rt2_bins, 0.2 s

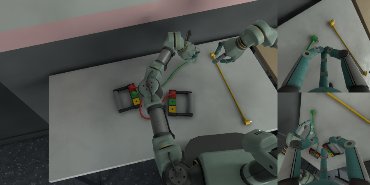R 576 -80 207, 26 33 -90, -95 -6 -30, 35, tips 0 -25 147, 22 13 147, -22 13 146. L 694 -6 90, 19 -56 -80, -5 -82 57, 0, tips 0 10 147, 7 -4 148, -6 -2 148. Base. Camera -56 301 1044, 50 2 -86, -8 -99 -7

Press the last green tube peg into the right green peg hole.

0 126 129 131 130 128 130 192 128 128 128 128 128 128 128 128 128 137 135 127 129 132 151 221 128 140 128 140 121 128 117 121 128 128 128 128
